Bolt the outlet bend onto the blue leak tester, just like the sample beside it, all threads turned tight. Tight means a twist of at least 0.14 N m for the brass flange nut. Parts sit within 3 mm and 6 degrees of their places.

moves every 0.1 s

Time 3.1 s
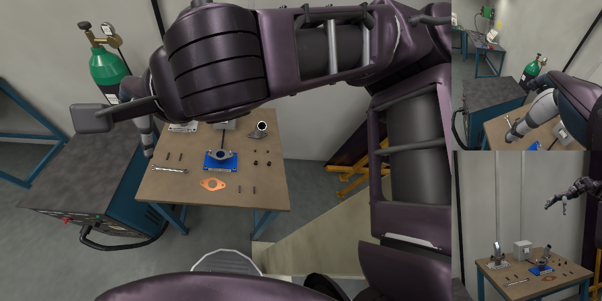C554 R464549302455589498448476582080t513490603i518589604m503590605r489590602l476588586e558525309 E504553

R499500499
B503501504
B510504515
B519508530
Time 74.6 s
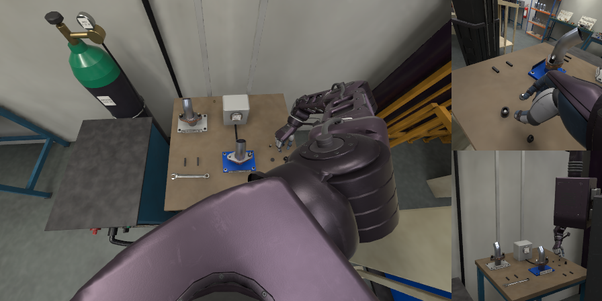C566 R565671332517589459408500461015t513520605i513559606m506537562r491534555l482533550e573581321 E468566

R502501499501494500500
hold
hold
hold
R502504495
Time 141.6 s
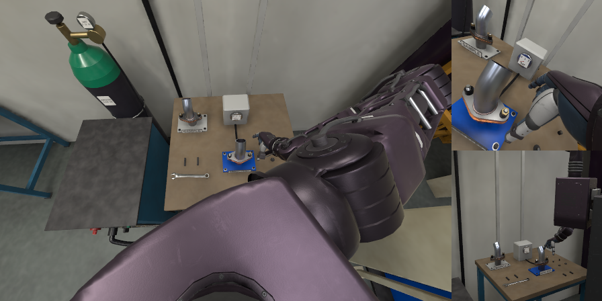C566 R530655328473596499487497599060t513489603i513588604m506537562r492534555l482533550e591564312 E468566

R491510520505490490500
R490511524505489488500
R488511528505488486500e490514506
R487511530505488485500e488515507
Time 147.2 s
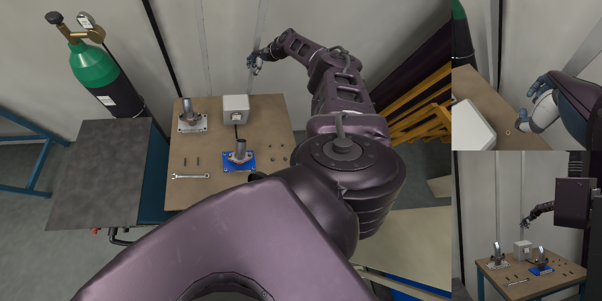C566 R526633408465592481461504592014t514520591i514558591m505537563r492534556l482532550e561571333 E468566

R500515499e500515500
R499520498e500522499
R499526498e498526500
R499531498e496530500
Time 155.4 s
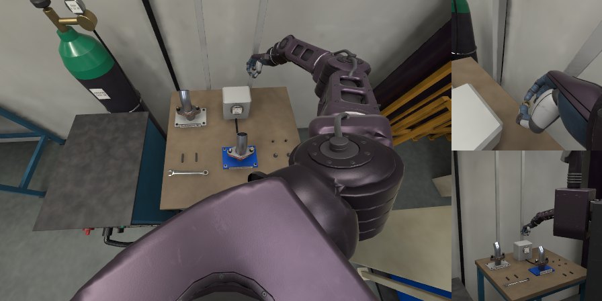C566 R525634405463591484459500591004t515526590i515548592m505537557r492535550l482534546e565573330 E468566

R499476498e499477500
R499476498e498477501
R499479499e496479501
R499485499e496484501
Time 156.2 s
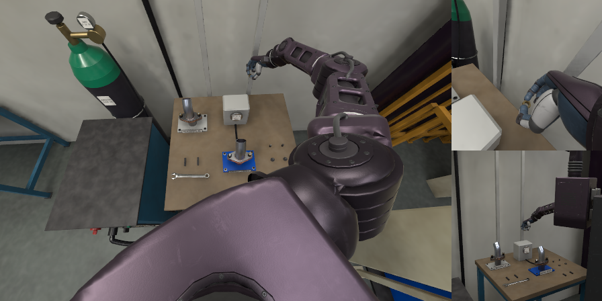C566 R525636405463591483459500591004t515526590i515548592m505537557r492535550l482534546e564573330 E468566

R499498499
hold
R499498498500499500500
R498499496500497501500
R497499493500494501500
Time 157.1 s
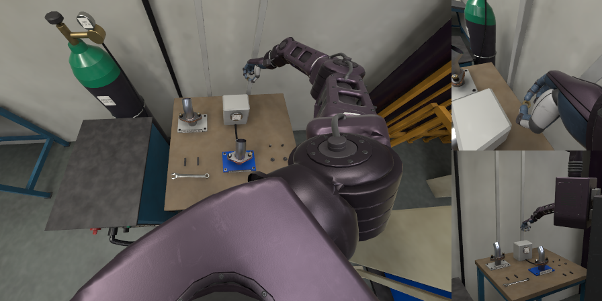C566 R522636398467591476440500580004t515526590i515548592m505537557r492535550l482534546e564574330 E468566

R490500480500480500500
R490500480500479500500
R490499479500479500500
R490499479500479500500
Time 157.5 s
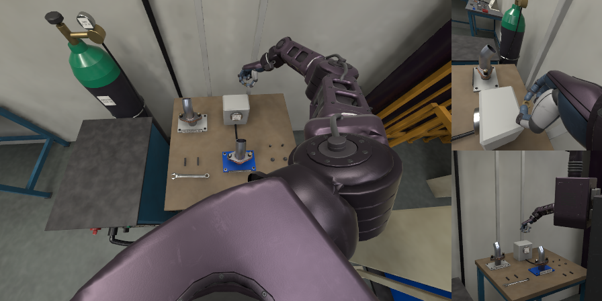C566 R519637390476591468420500559004t515526590i515548592m505537557r492535550l482534546e561575331 E468566

R490500479500480500500
R490500479500480500500
R490500479500480500500
R490500479500479500500
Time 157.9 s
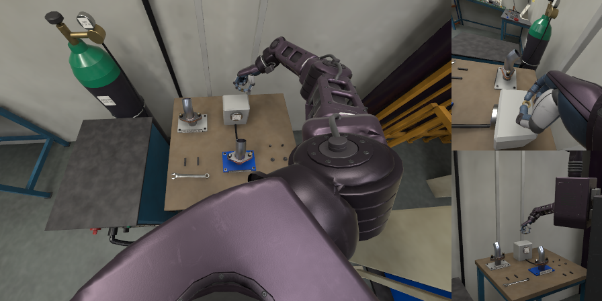C566 R516637382485592463406499535004t515526590i515548592m505537557r492535550l482534546e558576332 E468566

R490500478500479500500
R489500479500480499500e492498504
R490500479500480499500e492496504
R490500479500480500500
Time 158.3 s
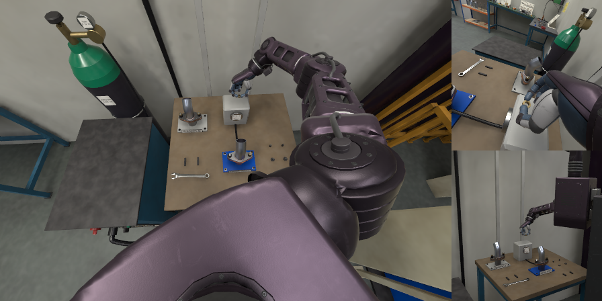C566 R512637374497592460400500507004t515526590i515548592m505537557r492535550l482534546e555576333 E468566

R490499478500479500500
R490500478500479500500e492495504
R490500479500480500500e491492506
R490500479500480500500e491490506
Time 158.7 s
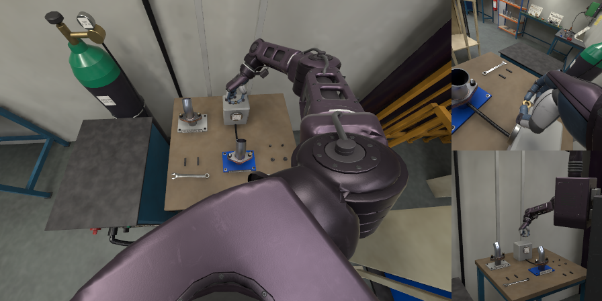C566 R509638366508592461402500479004t515526590i515548592m505537557r492535550l482534546e552574335 E468566

R490500478500480500500e491489506
R490500478500480500500e490488506
R490500478500480500500e489489506
R490500479500480500500e489490505
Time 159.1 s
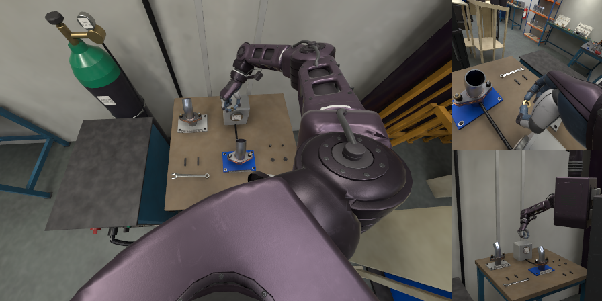C566 R506639358518592465412500452004t515526590i515548592m505537557r492535550l482534546e549570337 E468566

R490499478500479500500e487491506
R490499478500480500500e488491505
R490500478500480500500e487492504
R490500478500480500500e486493504
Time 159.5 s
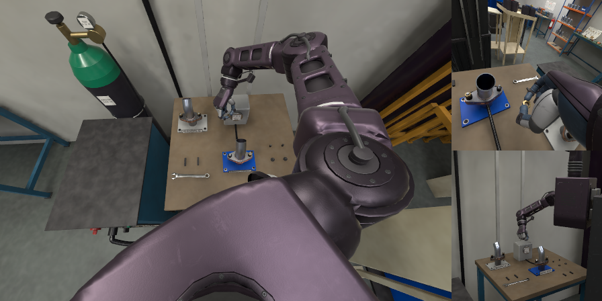C566 R502639350527592472429500430004t515526590i515548592m505537557r492535550l482534546e544566339 E468566

R491500478500480500500e486493504
R491500478500480500500e485494504
R491501478500479500500t499502499r500499501e484495503
R492502477500480500500e483492503
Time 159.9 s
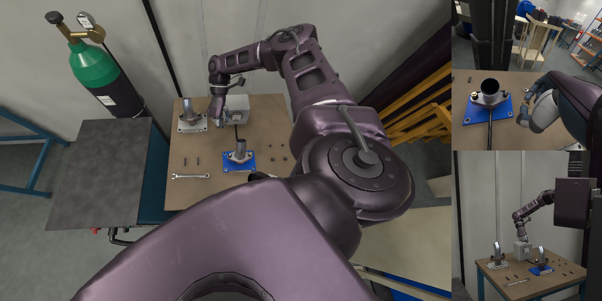C566 R499639343533592480449500414004t515526590i515548592m505537557r492535550l482534546e538563341 E468566

R494504475500480500500e484491502
R496506473500480500500
R500511470500480499500
R504516467500480499500
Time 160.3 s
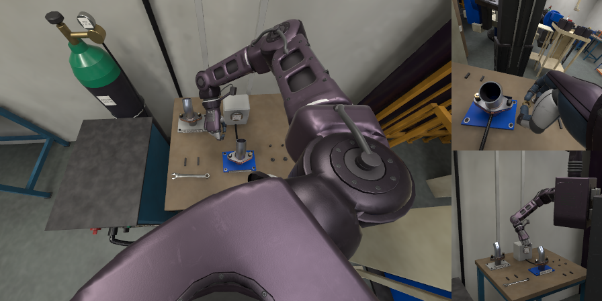C566 R498643332538592491478500402004t514526590i515548592m505537557r492534551l482534546e532562341 E468566

R509523467500483499500
R512527469500486499500e494514497
R512529478500491499500e493513497
R510527487500495500500e496515496
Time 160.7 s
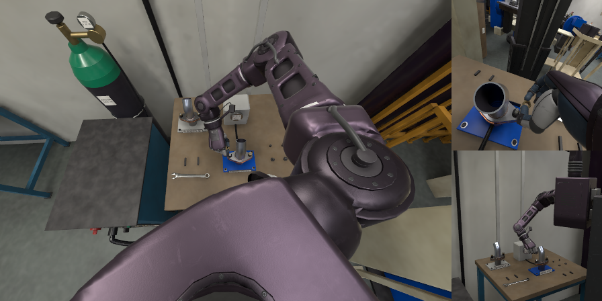C566 R503653322541591498495500400004t514526590i515548592m505537557r492534551l482534546e529567340 E468566

R506521494e500515496
R504514497e504513496
R502507498e502507498
hold
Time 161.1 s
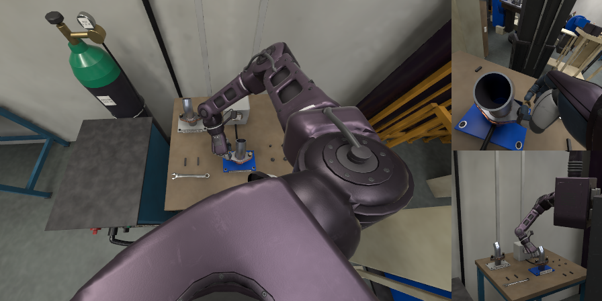C566 R505659321540592498496500400004t514526590i515548592m505537557r492534551l482534546e529572339 E468566

hold
hold
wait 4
R501502500
R502504499501500499500
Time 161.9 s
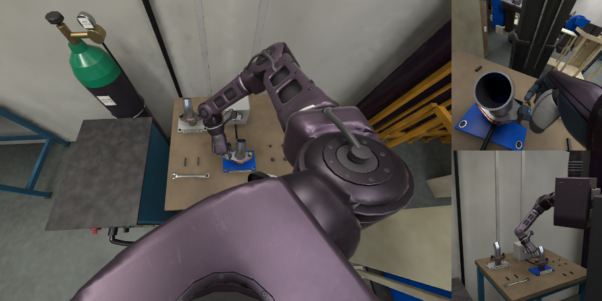C566 R505659321540592498496500400004t514526590i515548592m505537557r492534551l482534546e529572339 E468566

R501505499
R500504499
R500502499
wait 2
R500500498
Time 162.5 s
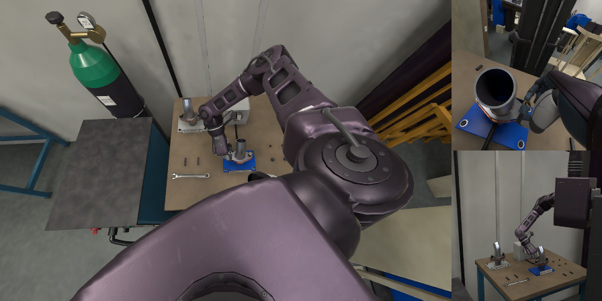C566 R505661321541591499496501400004t514526590i515548592m505537557r492534551l482534546e529573338 E468566

R500501498499501500500
hold
R500500498t501502499i500498499
hold
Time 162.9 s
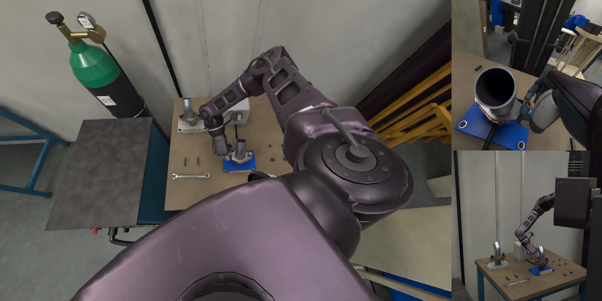C566 R506661321541591498495500400004t514526590i515548592m505537557r492534551l482534546e529574338 E468566

hold
hold
R499501500
R499502500501499500500
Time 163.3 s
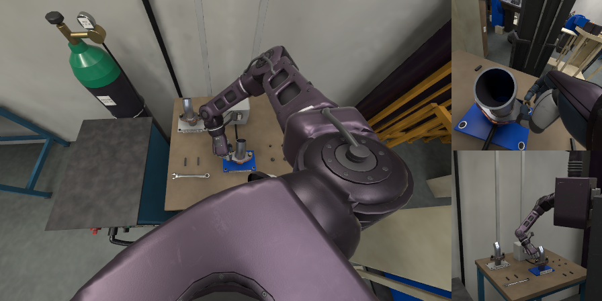C566 R506661321541591498495500400004t515526590i515548592m505537557r492534551l482534546e529574338 E468566

R499502499
R499502499
R499502499
R499502499
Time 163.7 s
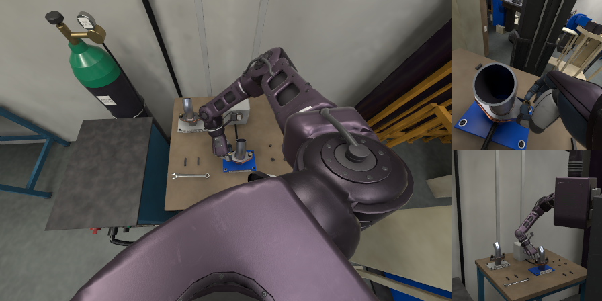C566 R505662321541591499496500400004t515526590i515548592m505537557r492534551l482534546e528574338 E468566

R500502499
hold
R499501499
hold
hold
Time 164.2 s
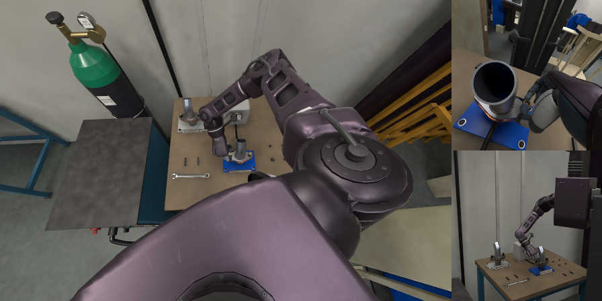C566 R505663321541591499496500400004t515526590i515549593m505537557r492534551l482534546e528575338 E468566

hold
Rt500501500i500498500
Rt499500500i500500501
Rt500498500i500502500
Rt500495500i500504499
R500500499t500492501i499510499m500500501r500500501l500500501
Rt500495500i499508499m500499503r500500502
R500499499t499499500m500499504r500499502l500500501
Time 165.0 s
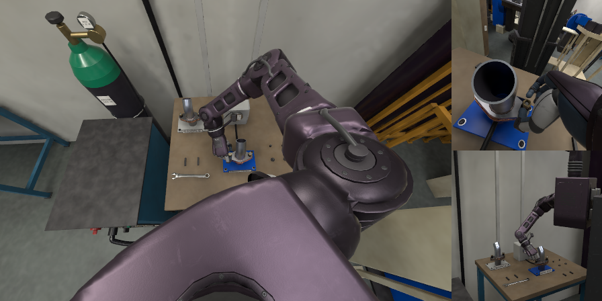C566 R505663321541591499496500400015t515519590i514557592m505537558r492534552l482534547e528575338 E468566

Ri500501500m500500504r500499502l500500501
R499498499r500500502l501499503
R499495499r500500502
R497491499l500500501
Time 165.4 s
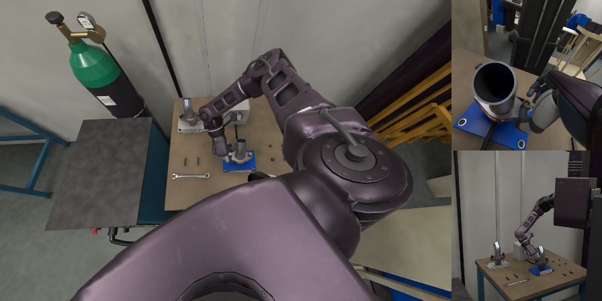C566 R505662321541591499496500400014t514520590i514558592m505537562r492534555l482533549e528575338 E468566

R493488499l500500501
R488486499
R485486499
R485488500
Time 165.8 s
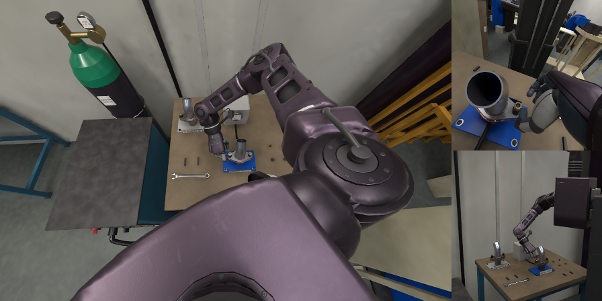C566 R501657321541591499496500400014t514520590i514558592m505537562r492534555l482533550e527572339 E468566

R487491500
R492495499
hold
R499499499
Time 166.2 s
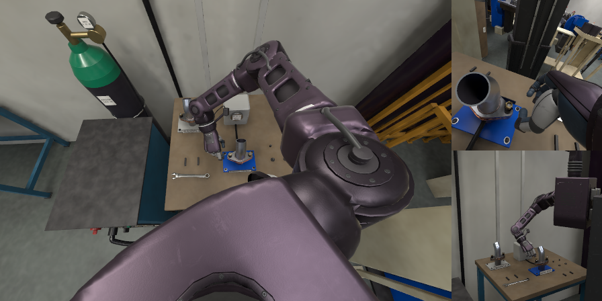C566 R498655321541591499496500400014t514520590i514558592m505537562r492534555l482533550e525571339 E468566

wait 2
Rt500500501i499501501
Rt501495507i499507508
Rt500484513i498519513
Rt501476512i499524510
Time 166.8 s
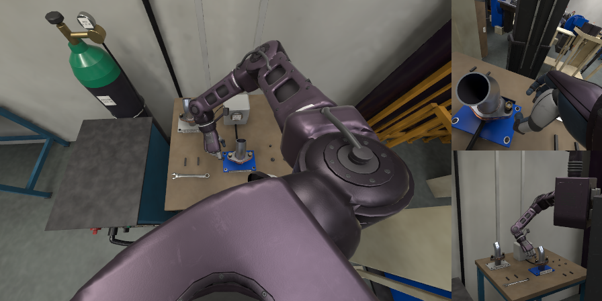C566 R498655321541591499496500400031t514510601i512572603m505537562r492534555l482533550e525571339 E468566

Rt499475506i500520504
Rt498484500i500512499
Ri500505499
hold
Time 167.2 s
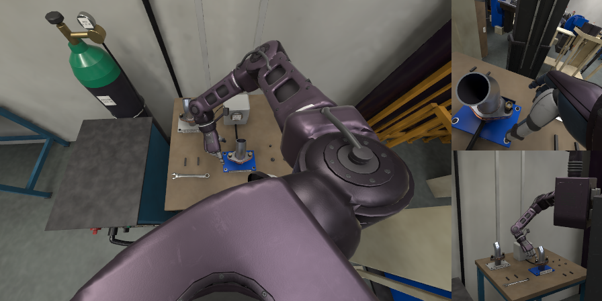C566 R498655321541591499496500400060t513490603i512589604m505537562r492534555l482533550e525571339 E468566

Rt500499500
hold
hold
R501500499t500517502i500489502
R502500499500501500500t500517501
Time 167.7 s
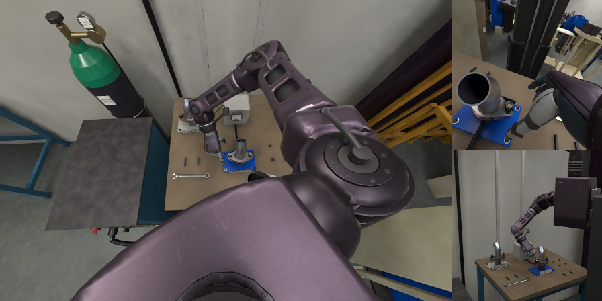C566 R498655321541591499496500400049t513498605i512583605m505537562r492534555l482533550e525571339 E468566

R503500498500502501500i500486501
R503500498500502501500t500510500i500489500
R503500499500502501500t500514500i500490500
R503500499t500515500i500490500
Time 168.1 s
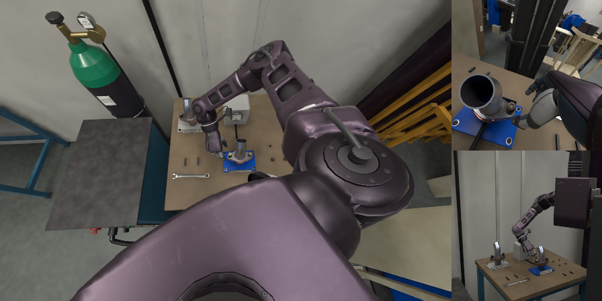C566 R499655321539592497493500400026t513514605i512569606m505537562r492534555l482533550e527571339 E468566

R503500499500501501500i500489500
R503501499500501501500t500509500i500487500
R503501499500502501500t500501499i501494499
R503500499500502501500t501517494i503481494m500500499r500500499l500500498
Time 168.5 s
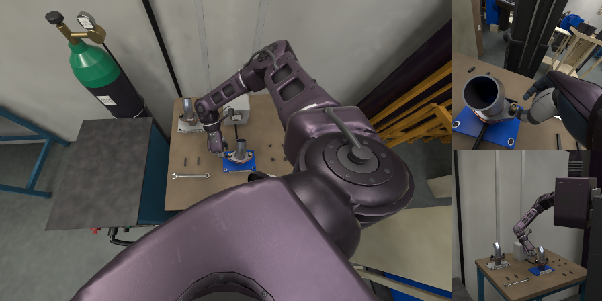C566 R501656321538592496491500400010t513524604i513556605m505537562r492534555l482533550e530571339 E468566

R503500499500502501500t500503499i501493499m500500501r499500500l500500499
R503500499t502517494i503481493m500500499r500501499l500500499e503496501
R503500498500501501500t499495503i498505503m500500501r500500501l500500501
R502500498500501501500t500507498i500494498m500500499r500500499l501500500
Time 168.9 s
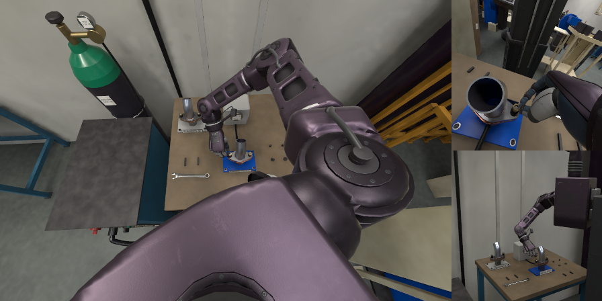C566 R502656321537593496489500401000t513532603i515546604m505537562r492534555l482533550e531570339 E468566

R503500499500502501500t499492503i497508503m500500501r500500501l500500501
R503500499500502501500t500494502
R503500499500502501500
R503500499
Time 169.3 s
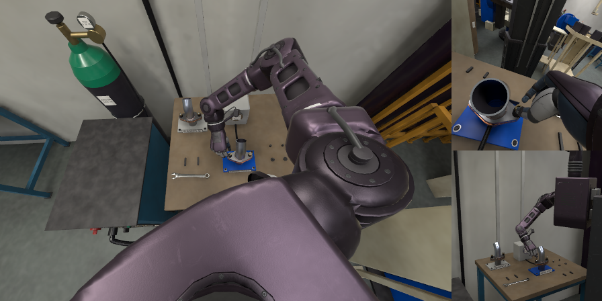C566 R503656321535593495487499401004t513527605i513551605m505537563r492534556l482533550e533570339 E468566

R503500499501501501500
R502501499501501501500i500501500
R501505499
R500508498500501500500
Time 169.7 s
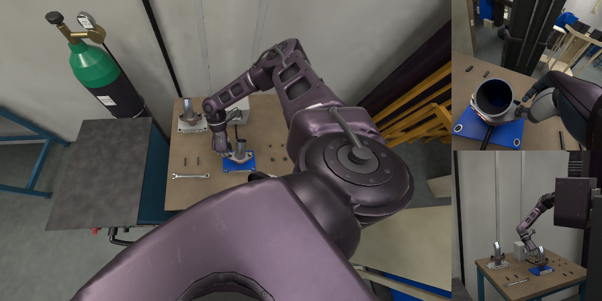C566 R504657321534594495486500401005t513526605i513552605m505537563r492534556l482533550e535570339 E468566

R500509498
R499507499
R499504499
hold
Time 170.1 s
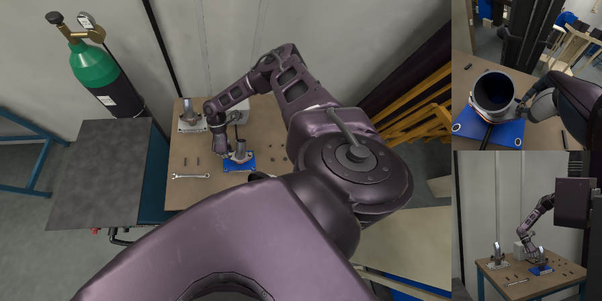C566 R504660321535594494485500401006t513526605i513552605m505537563r492534556l482533550e534572339 E468566

R500500499
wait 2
R508499503
R512499507
R499500508
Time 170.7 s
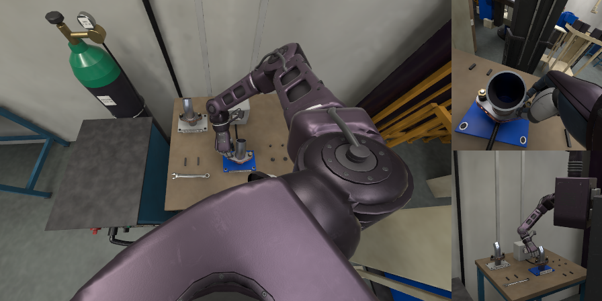C566 R507660323535594495485500401006t513526605i513553606m505537563r492534556l482533550e536572339 E468566

R481500505
R477500492
R483499484i499495499e492498501
R505500483500500500500e509495501
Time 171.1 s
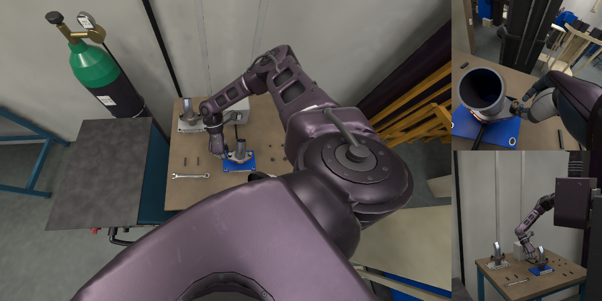C566 R501660320535594495485500401006t513526605i513552606m505537563r492534556l482533550e532573338 E468566

R523499491e520494501
R524499504t501502500e518496500
R514500513t506506499e506500500
R492500514e489503500
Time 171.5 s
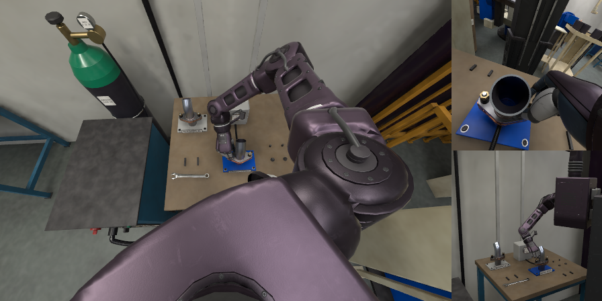C566 R507660322534594494485500401006t512526605i513552605m505537563r492534556l482533550e536572339 E468566

R475500508t501501500
R476500493t500499500
R483500484i499498499
R506500484i500497499
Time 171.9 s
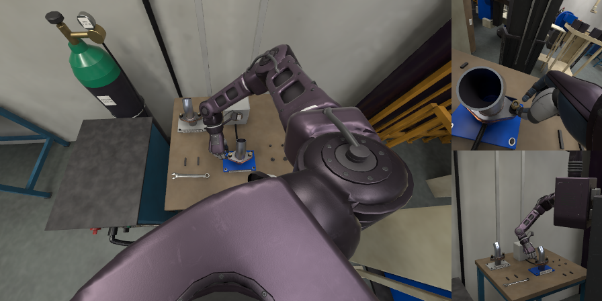C566 R501660320535594495486500401006t513526604i513552605m505537563r492534556l482533550e532573338 E468566

R523500491
R524499504
R514500513t506506500
R492499515
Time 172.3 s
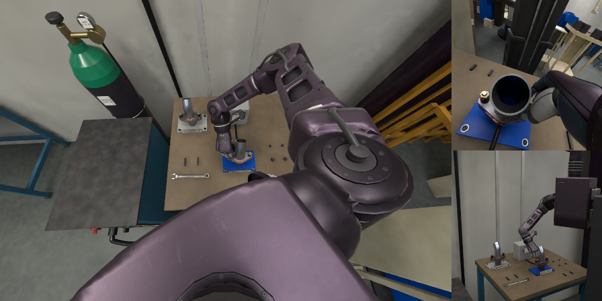C566 R507660323534594494485500401005t513526605i513552605m505537563r492534556l482533550e536572339 E468566

R475500508t501501500e477503500
R476500493
R483499484t499499500
R507500484
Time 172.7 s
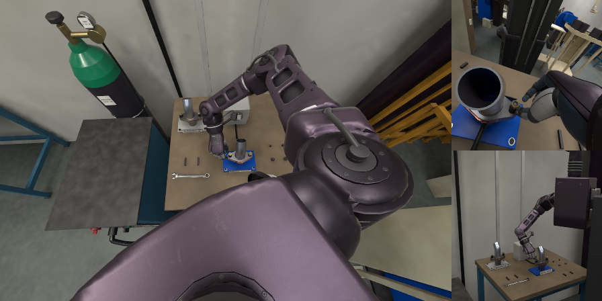C566 R501660320535594495486500401005t513526605i513552605m505537563r492534556l482533550e532573338 E468566

R524500491
R524500504t502501500
R514500513t507505500
R491499515
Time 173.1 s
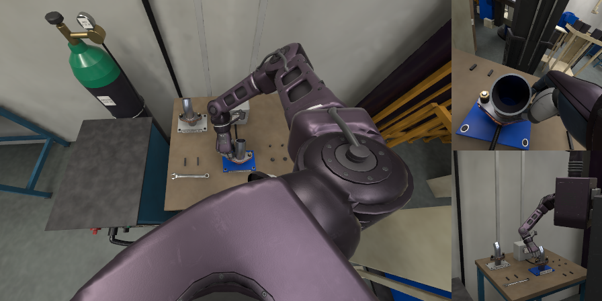C566 R507660323534594494485500401006t513526605i513552605m505537563r492534556l482533550e536572339 E468566

R475499508t501501500e478503500
R476500493e482501500
R484499484t499500500
R507500484
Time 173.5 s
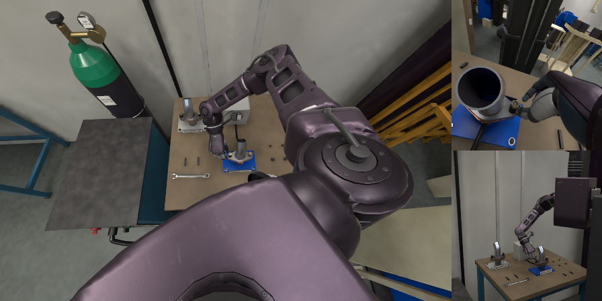C566 R501660320535594495486500401006t513526605i513552605m505537563r492534556l482533550e532573338 E468566

R524500491
R524500504
R514500513t507505499
R492500515t503504499
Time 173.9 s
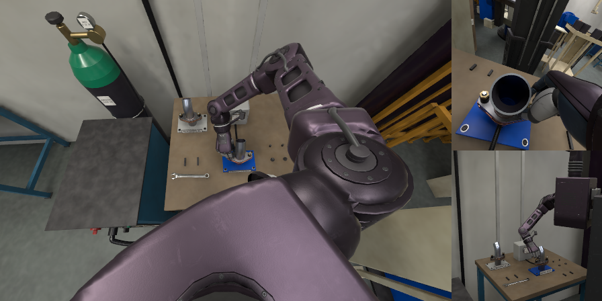C566 R507660323534594494485500401005t513526605i513552605m505537563r492534556l482533550e536572339 E468566

R475500508t501501500
R476500493e482501500
R483499484
R507500483
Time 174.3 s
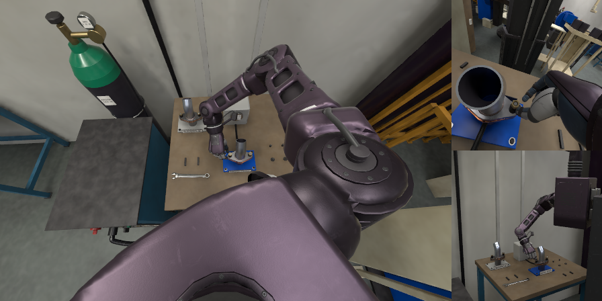C566 R501660321535594495485500401005t513527605i513553605m505537563r492534556l482533550e531573339 E468566

R523500491
R525499504t502501500
R516500514t509503500
R493500515
